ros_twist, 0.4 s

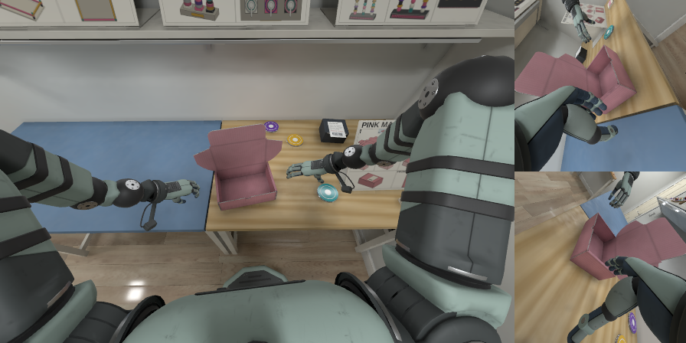R 453 -222 120, 15 2 -99, 26 96 6, 81, tips 12 -25 95, 18 103 96, 4 104 96, -10 104 94. L 414 200 132, 17 2 -99, -44 90 -6, 30, tips 13 -18 104, 18 -60 105, 4 -60 106, -11 -61 102. Base. Head -6 55. Camera 126 -6 674, 57 -6 -82, -10 -99 0

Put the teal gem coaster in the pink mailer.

right_twist: {linear: {x: -0.026, y: -0.184, z: -0.059}, angular: {x: 0.03, y: 0.20, z: -0.20}}
right_gripper: {position: 0.081}
right_thumb: {thumb_x: 0.000, thumb_y: -0.019, thumb_z: -0.013}
right_index: {index_x: 0.000, index_y: 0.006, index_z: -0.003}
right_middle: {middle_x: 0.000, middle_y: 0.002, middle_z: -0.003}
right_ring: {ring_x: 0.000, ring_y: -0.001, ring_z: 0.004}
left_twist: {linear: {x: 0.000, y: -0.002, z: 0.000}, angular: {x: 0.00, y: 0.00, z: 0.00}}
left_gripper: {position: 0.030}
left_thumb: {thumb_x: 0.000, thumb_y: 0.000, thumb_z: 0.000}
left_index: {index_x: 0.000, index_y: 0.000, index_z: 0.000}
left_middle: {middle_x: 0.000, middle_y: 0.000, middle_z: 0.000}
left_ring: {ring_x: 0.000, ring_y: 0.000, ring_z: 0.000}
cmd_vel: {linear: {x: 0.000, y: 0.000}, angular: {z: 0.000}}
head: {pan: 0.00, tilt: 0.00}
